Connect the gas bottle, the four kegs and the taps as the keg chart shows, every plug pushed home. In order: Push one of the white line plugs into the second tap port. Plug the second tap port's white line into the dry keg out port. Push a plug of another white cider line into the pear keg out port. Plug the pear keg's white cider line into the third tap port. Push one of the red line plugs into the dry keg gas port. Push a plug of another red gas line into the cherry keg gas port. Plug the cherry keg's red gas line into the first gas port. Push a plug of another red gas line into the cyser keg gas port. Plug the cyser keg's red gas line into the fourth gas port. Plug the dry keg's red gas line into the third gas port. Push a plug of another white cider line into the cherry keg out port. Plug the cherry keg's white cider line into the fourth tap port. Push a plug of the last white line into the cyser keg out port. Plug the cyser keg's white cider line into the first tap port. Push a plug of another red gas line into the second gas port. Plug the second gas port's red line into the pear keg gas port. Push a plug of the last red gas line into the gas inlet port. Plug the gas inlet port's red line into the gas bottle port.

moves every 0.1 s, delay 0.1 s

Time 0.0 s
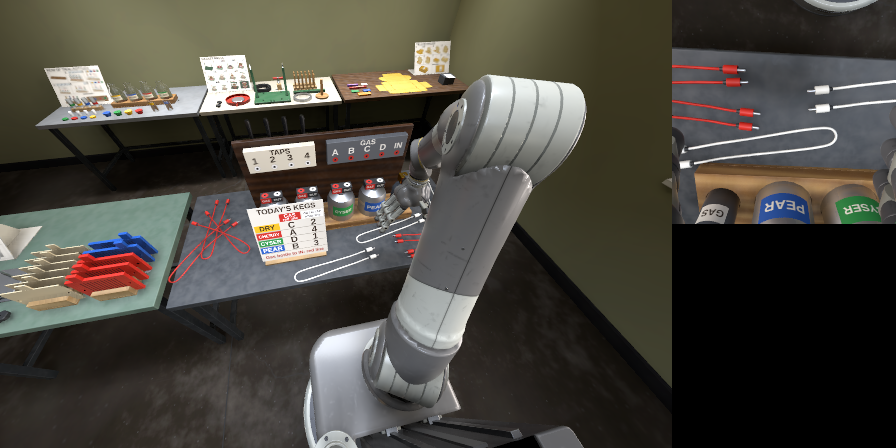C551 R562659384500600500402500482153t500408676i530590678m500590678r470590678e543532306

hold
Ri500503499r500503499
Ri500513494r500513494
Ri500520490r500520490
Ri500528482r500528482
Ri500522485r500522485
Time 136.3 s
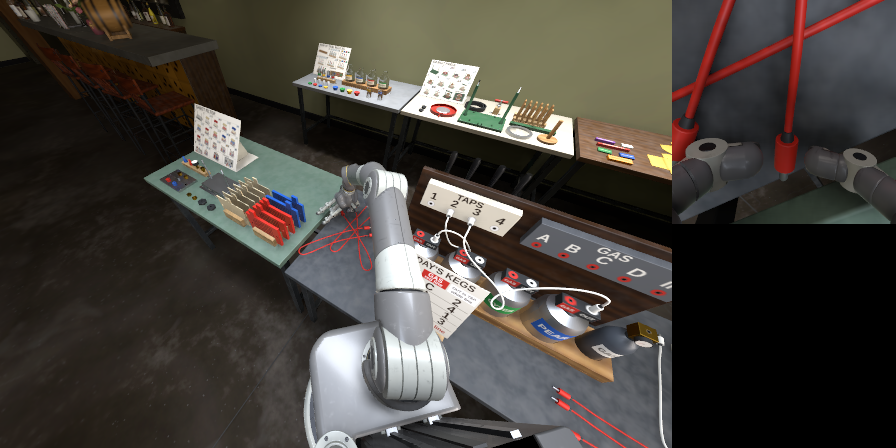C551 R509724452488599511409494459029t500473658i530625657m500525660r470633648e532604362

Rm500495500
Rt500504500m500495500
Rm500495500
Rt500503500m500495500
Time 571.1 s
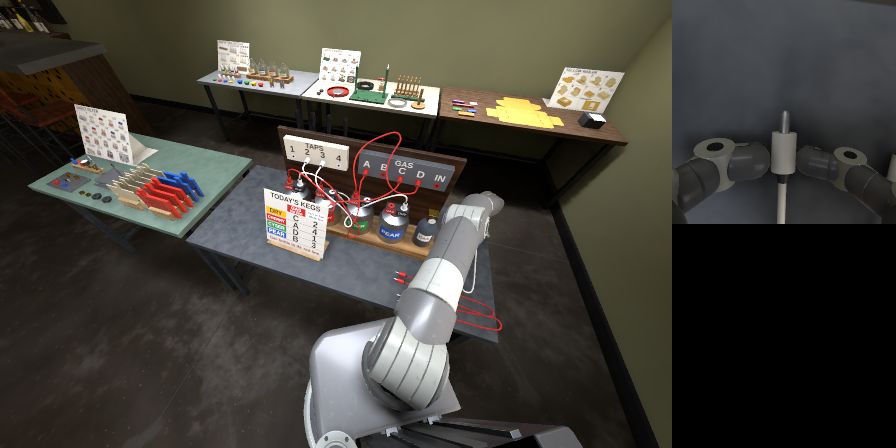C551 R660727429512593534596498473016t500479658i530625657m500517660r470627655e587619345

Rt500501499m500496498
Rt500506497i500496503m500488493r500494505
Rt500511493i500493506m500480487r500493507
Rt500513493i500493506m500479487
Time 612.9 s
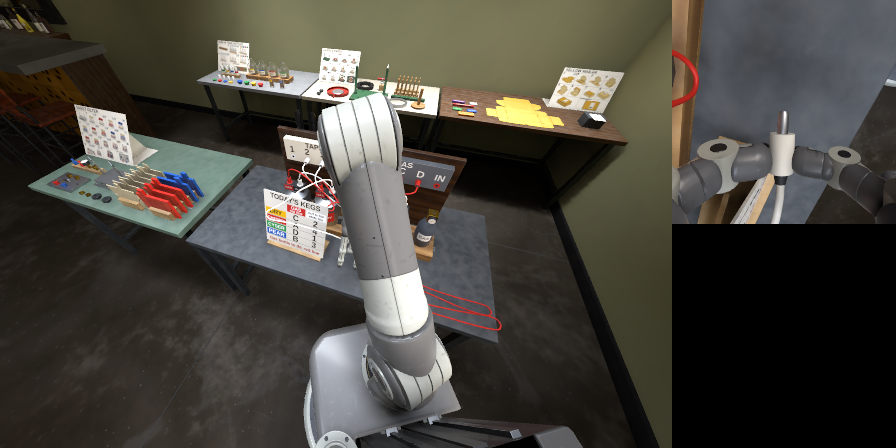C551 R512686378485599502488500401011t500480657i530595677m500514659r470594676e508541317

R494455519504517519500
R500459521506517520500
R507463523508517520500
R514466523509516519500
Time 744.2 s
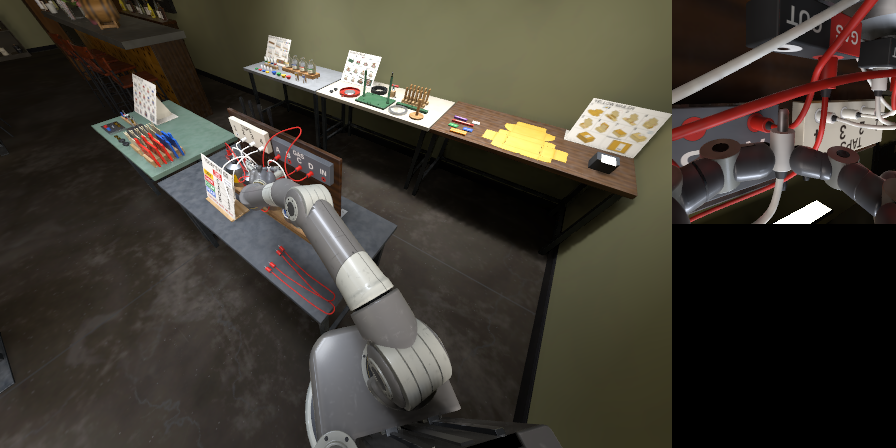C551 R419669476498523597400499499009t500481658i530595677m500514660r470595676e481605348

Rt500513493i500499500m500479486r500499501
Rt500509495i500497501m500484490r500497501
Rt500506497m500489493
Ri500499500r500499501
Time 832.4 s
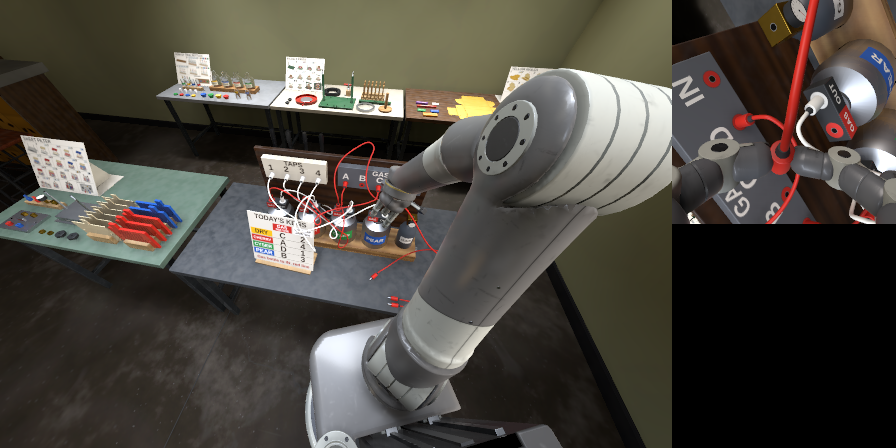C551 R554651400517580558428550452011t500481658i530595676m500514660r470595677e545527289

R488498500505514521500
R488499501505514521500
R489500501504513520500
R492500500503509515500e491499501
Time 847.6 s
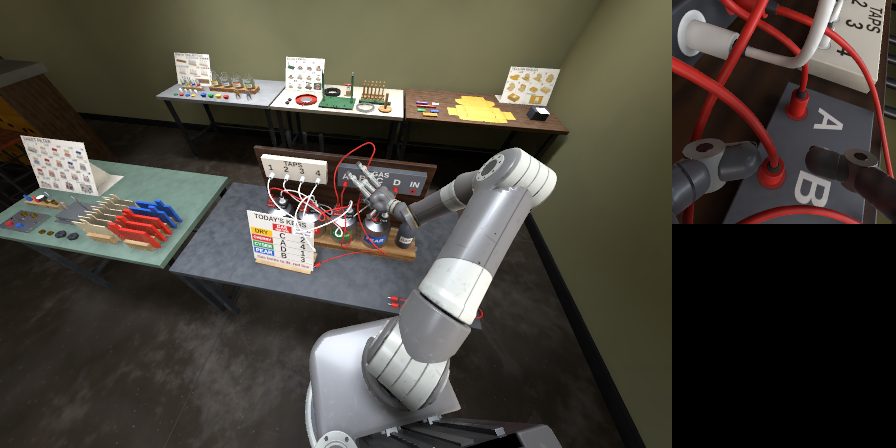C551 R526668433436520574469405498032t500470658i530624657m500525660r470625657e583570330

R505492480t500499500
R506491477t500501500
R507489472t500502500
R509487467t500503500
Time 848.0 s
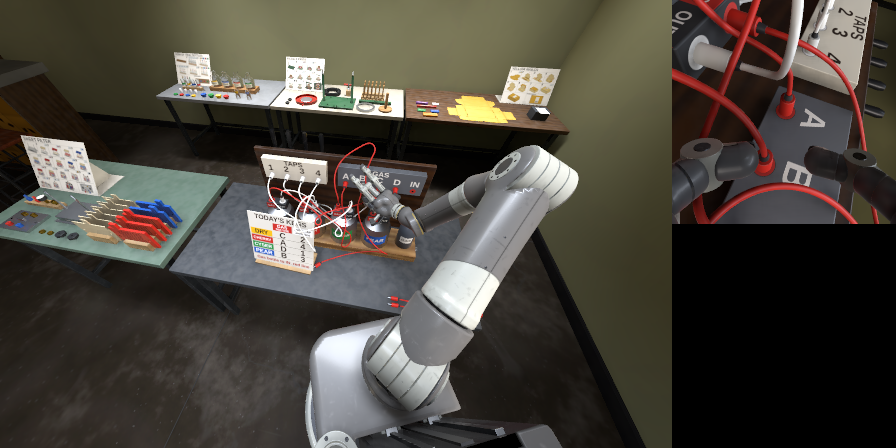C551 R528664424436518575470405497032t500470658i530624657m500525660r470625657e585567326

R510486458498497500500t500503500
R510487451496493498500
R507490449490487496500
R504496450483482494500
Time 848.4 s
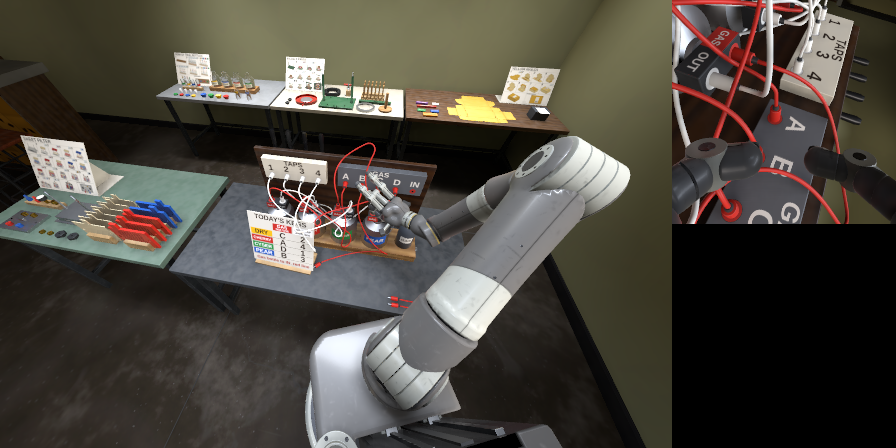C551 R532659405432523569468405500029t500473658i530624657m500525660r470625657e585556315

R500503453477482495500
R497508456472485497500
R493514458469488500500
R487520460468489502500
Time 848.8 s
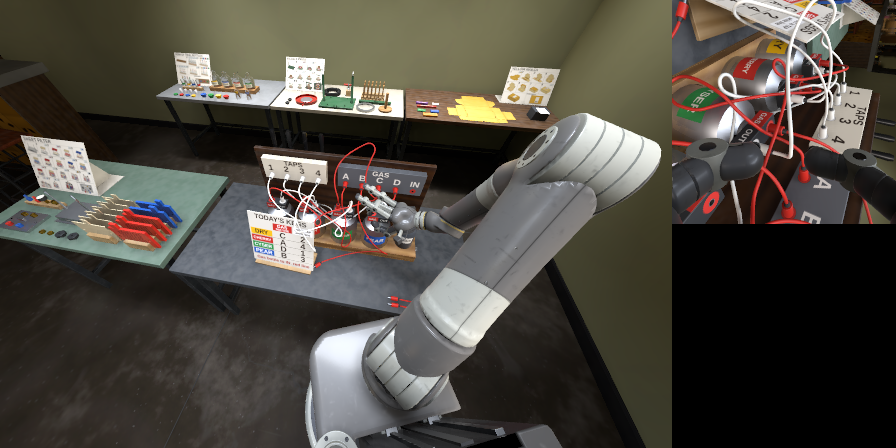C551 R530662381420548536461413529029t500473658i530624657m500525660r470625657e573544308

R481529464467491503500
R475536468467494503500
R470540474469498500500
R467543480472501497500
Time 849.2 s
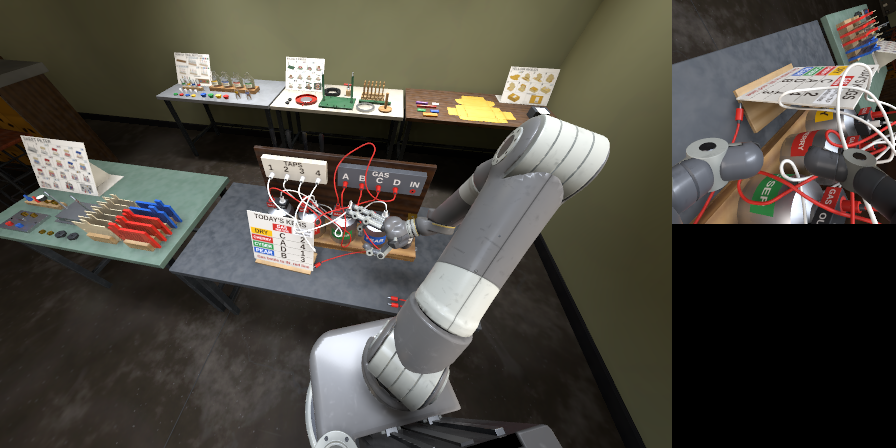C551 R521674367415552507462430560029t500473658i530624657m500525660r470625657e572549316

R465546485475506498500
R465547488478511498500
R466547490480512498500e498533530
R467547492481512498500
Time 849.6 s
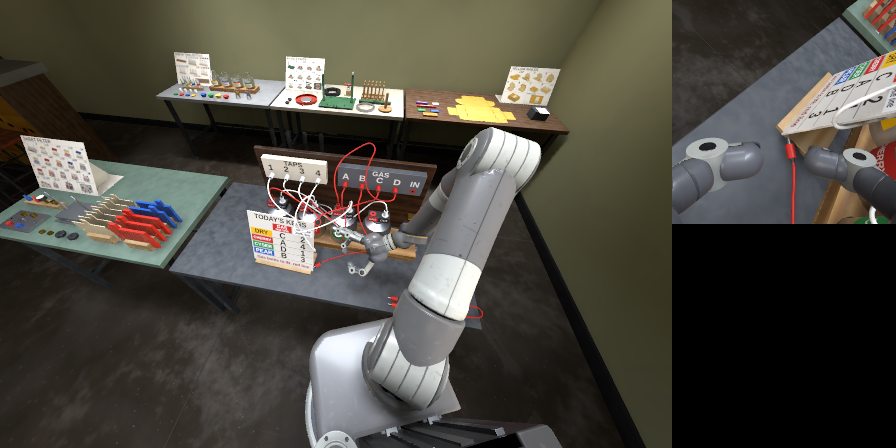C551 R506695361416554496470458586029t500473658i530624657m500525660r470625657e569561332

R470546496483512498500
R473543498484511498500
R478539498486510498500
R483536499489509498500
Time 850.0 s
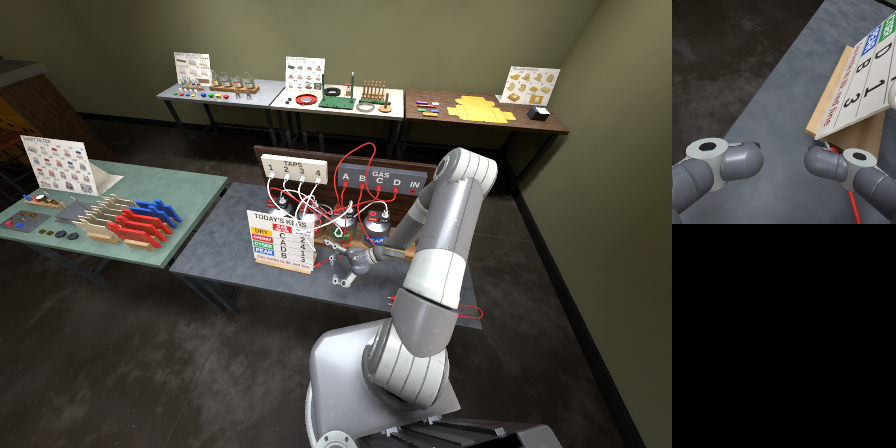C551 R492717359416554496486486598029t500473658i530624657m500525660r470625657e567583348

R489529500492507499500
R494520500495504499500
R498510500498502499500
R500503500
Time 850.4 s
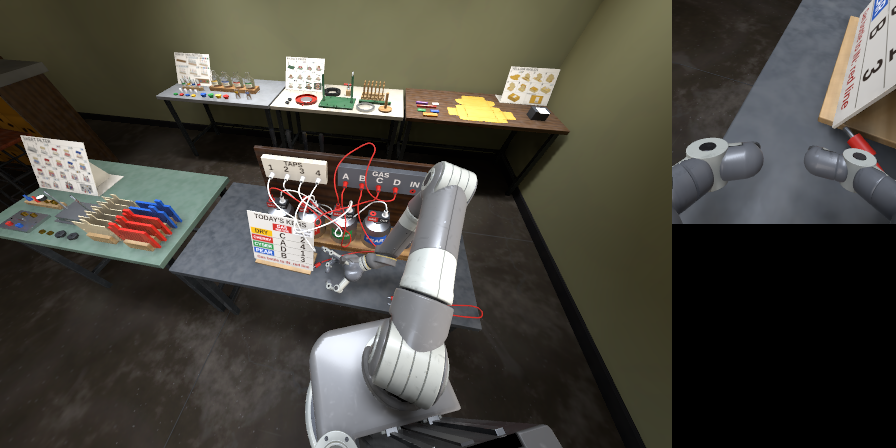C551 R489726359416555496493495600029t500473658i530624657m500525660r470625657e566591351

hold
hold
R501509504
R501518508
R500519506e504520504
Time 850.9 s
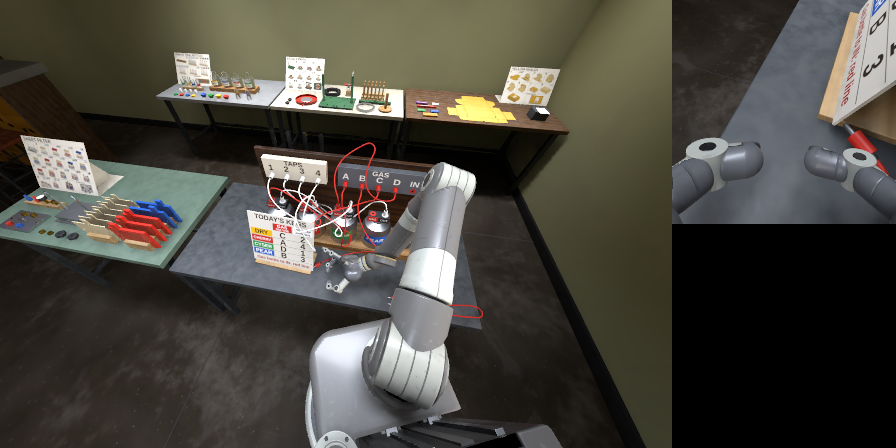C551 R489729361417555497493495600029t500473658i530624657m500525660r470625657e566596353

R500515502e505516502
R501511500e501510502
R501508499
R501504497
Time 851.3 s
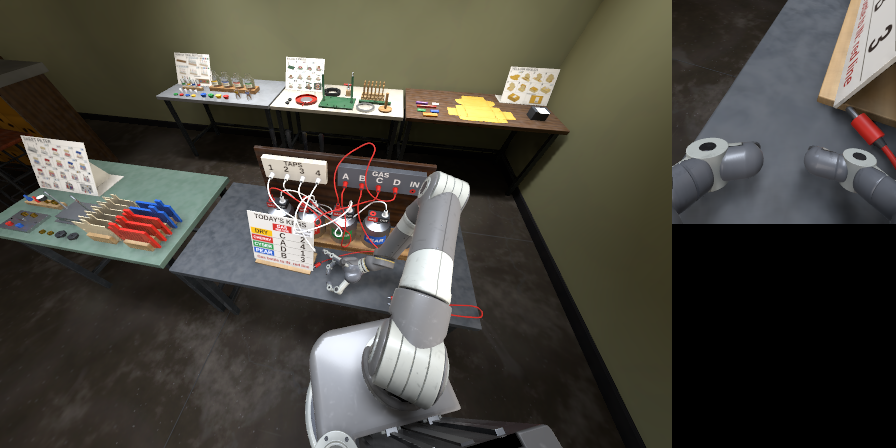C551 R489735362417555497493495600029t500473658i530624657m500525660r470625657e567601354

R503502494
R505501489
R507500484
R509500481
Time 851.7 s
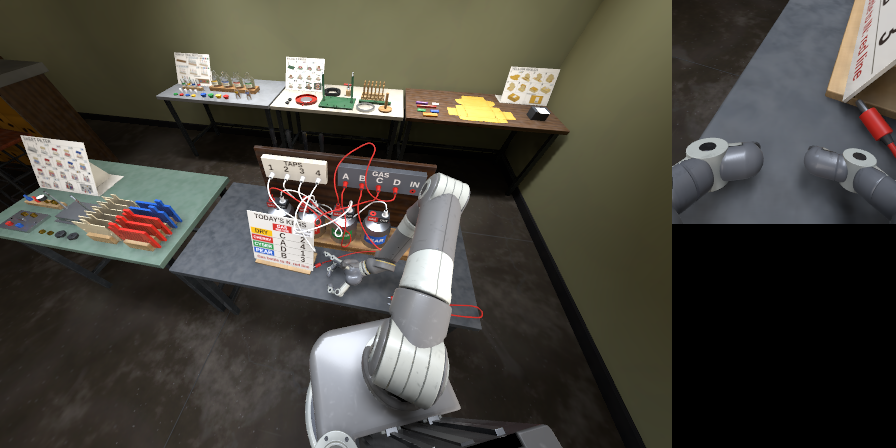C551 R490736359417555497493495600029t500473658i530624657m500525660r470626656e568602353

R511500478
R512500477500500500500r500498501
R512500477
R511500480
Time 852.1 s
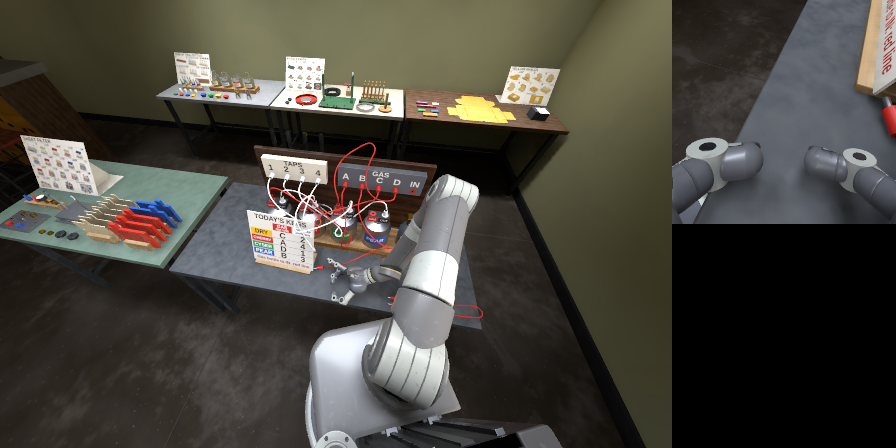C551 R495736349417555498493494600029t500473658i530624657m500525660r470625657e573601351

R509500484
R507501488r500501500
R504500492
R501498497
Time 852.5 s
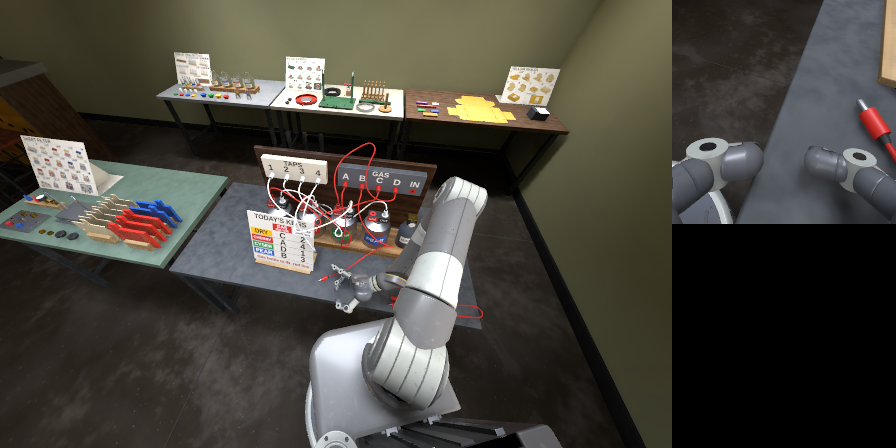C551 R499736342417555498493494600028t500473658i530624657m500525660r470625656e577602349

R499496502r500499501
R497489505
R497481505
R498472504
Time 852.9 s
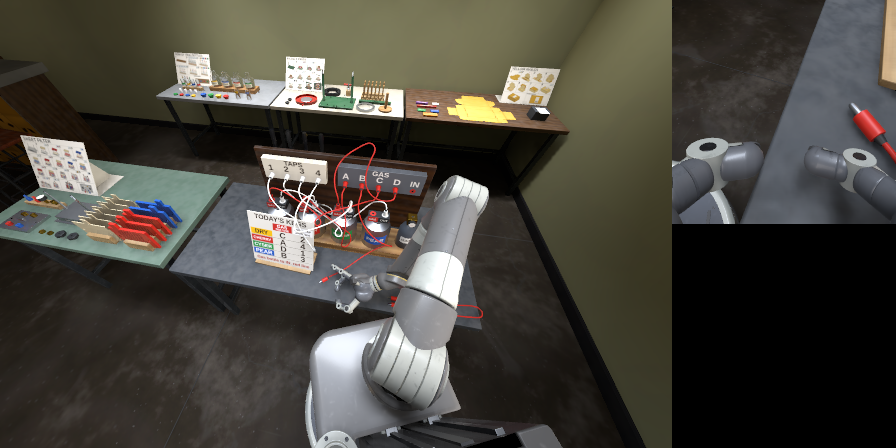C551 R499734342417555497493495600028t500473658i530624657m500525660r470625657e576599349

R498468502e498469490
R499479502
R500493501
hold
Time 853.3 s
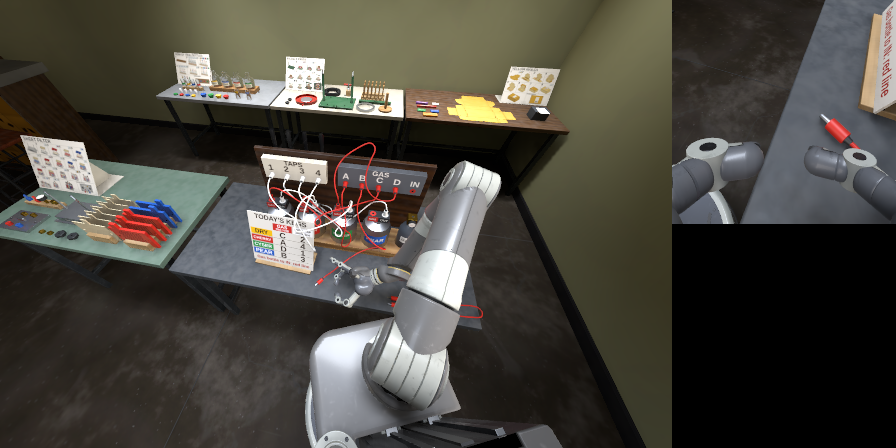C551 R498723344417556497493495600028t500473658i530624657m500525660r470625657e575587346

hold
R504496500503498501500t500496500m500504500
R507492501508495500500t500495500m500505500
R503494502516489499500t500495500
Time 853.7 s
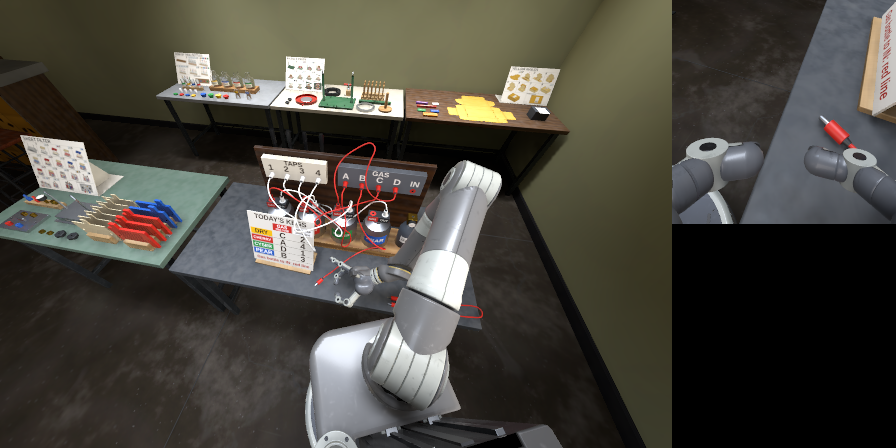C551 R499721344417555497491491599031t500472658i530624657m500526660r470625657e575585344

R496497502523483498500
R491498503526481498500
R490499503526480497500
R491498502526480496500
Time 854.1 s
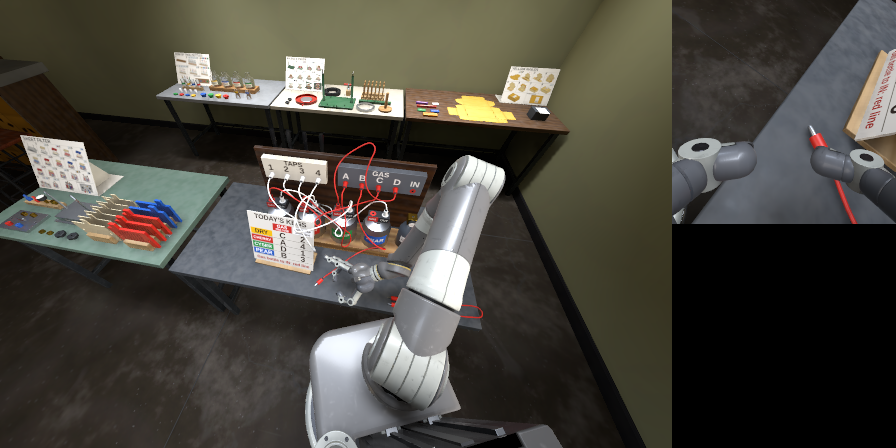C551 R497720345419559496467459585038t500468658i530624657m500530660r470625657e572582345

R491497502525479496500
R492497503525478496500e490488499
R493496504524478496500e491487498
R494495504524478496500
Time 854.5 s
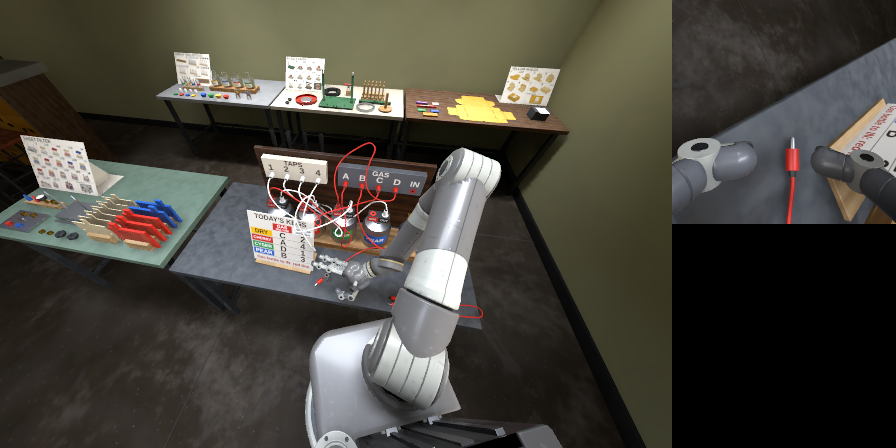C551 R494719346424565495441435548039t500468658i530624657m500530660r470625657e568577344

R495495504523477496500
R496495504523476496500
R496496505522476496500
R497496506521476497500
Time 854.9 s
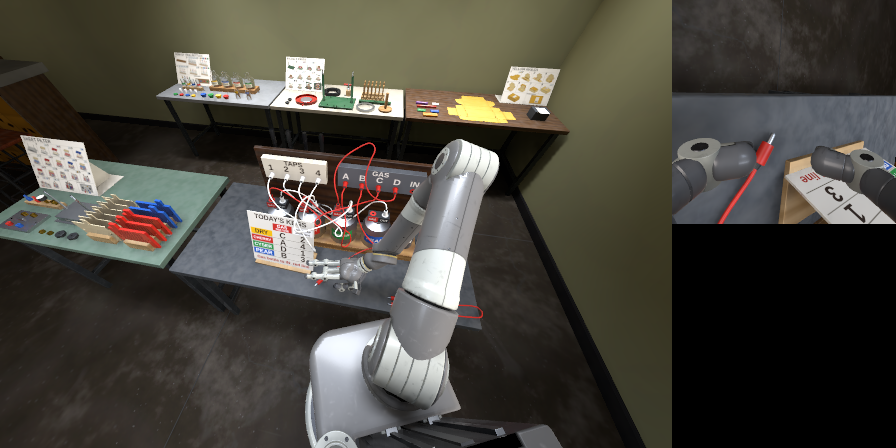C551 R492717348430571493428430505039t500468658i530624657m500530660r470625657e564572343

R497497507521475497500
R498498507521475497500e491491498
R499499508520474497500e492493498
R499501509520474497500e490494499
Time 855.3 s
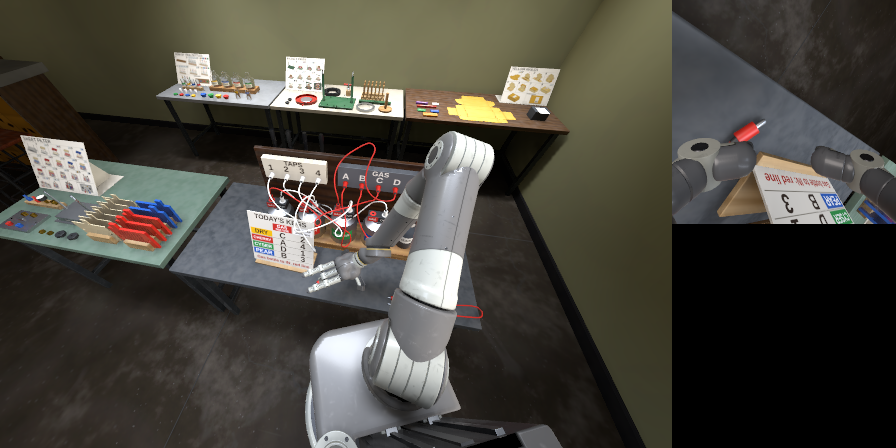C551 R491716350437577492433440456039t500468658i530624657m500530660r470625657e559568343

R498503510519474497500e488496501
R498505511518473497500e488498503
R500507512518473497500e488500504
R499510511517472497500e488503506
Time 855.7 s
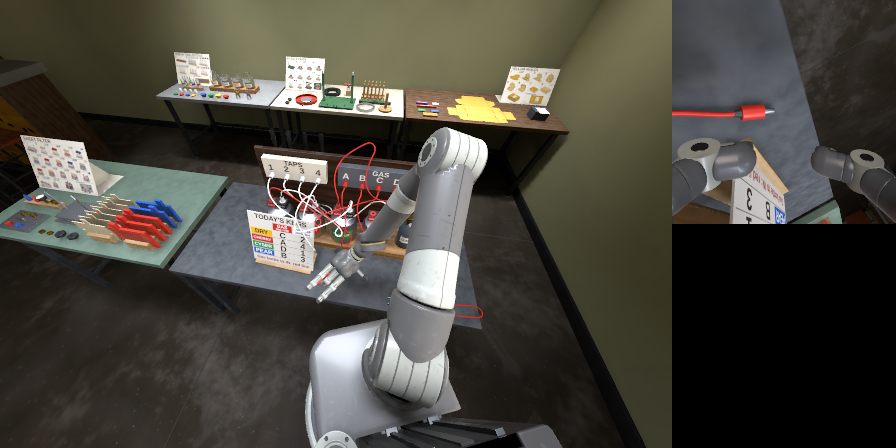C551 R491717355444582491458462418039t500468658i530624657m500530660r470625657e555566343

R498512512517472497500
R497514511515474497500
R497515509513477498500
R495515506509483499500
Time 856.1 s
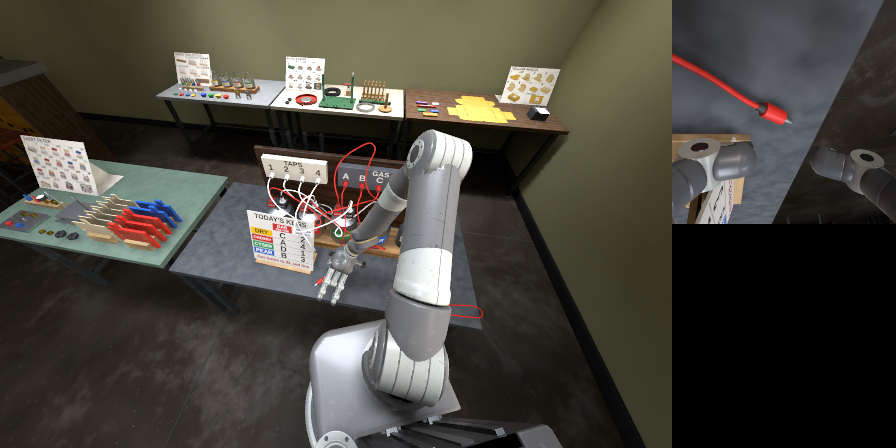C551 R490724361452587490501489401039t500468658i530624657m500530660r470625657e549571347

R495513503506489499500
R498508501
hold
hold
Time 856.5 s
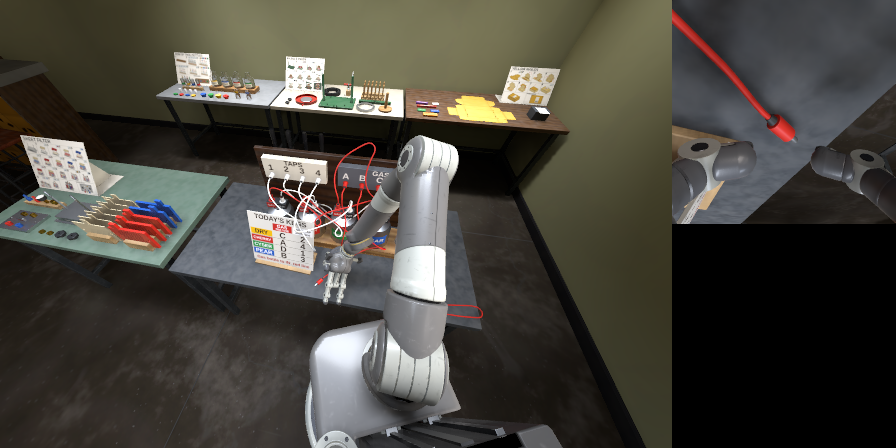C551 R489728362454588490515496401039t500468658i530624657m500530660r470625657e548574349

hold
R494506499501499498500
R489512498502498496500
R487514498503499495500
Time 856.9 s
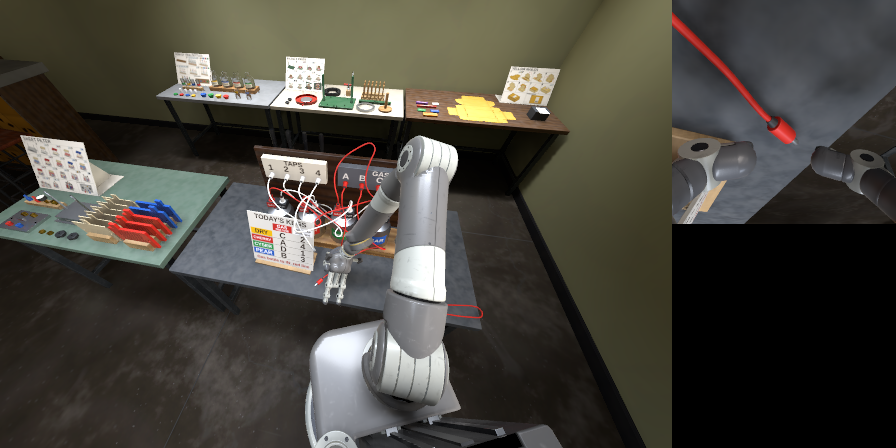C551 R488729362455589490515497401039t500468658i530624657m500530660r470625657e546575350

R488514499503499496500
R488514498502499497500
R488514498
R491512499501500499500
